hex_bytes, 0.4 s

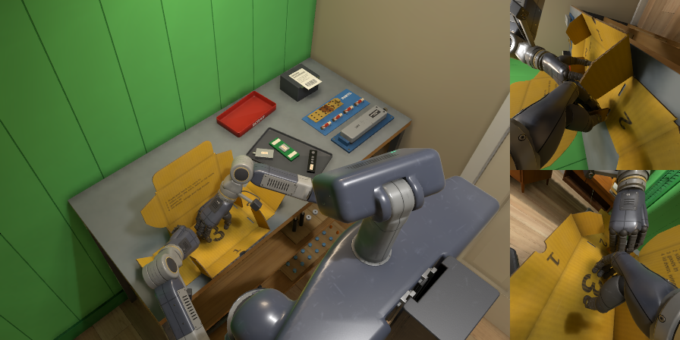R -125 1130 681, -1 100 0, -79 0 -62, 51, tips 15 15 124, 21 81 125, 4 80 125, -12 81 122, -28 83 109. L -233 1107 624, -43 76 48, -74 0 -67, 0, tips 14 -39 124, 21 -52 126, 4 -53 124, -12 -52 122, -28 -50 109. Base. Camera 1147, -1 77 64, 100 1 0

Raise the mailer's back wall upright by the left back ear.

80A7CF72E8008008005FD8007EF8088008008008008008008008008008008008008428088AD7E38C67DFFFF7BC83781A8027E680C7FF7F180D7F67E3808800800800800800800
